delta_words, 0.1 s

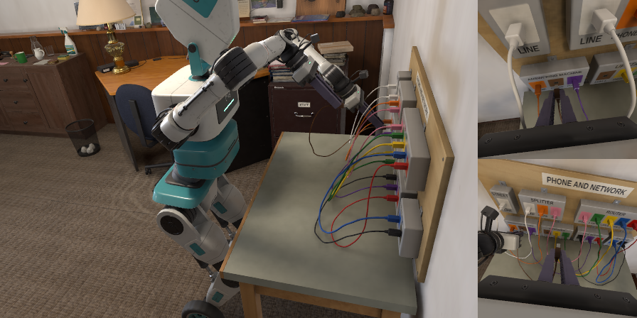R 262 467 1062, 64 74 -21, -31 0 -95, 14. L 461 638 1204, 64 74 -20, -30 0 -95, 14. Base. Camera 769, -6 52 85, 99 11 0

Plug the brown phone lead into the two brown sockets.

R right 0 close 14 L right 0 close 14 B500500500
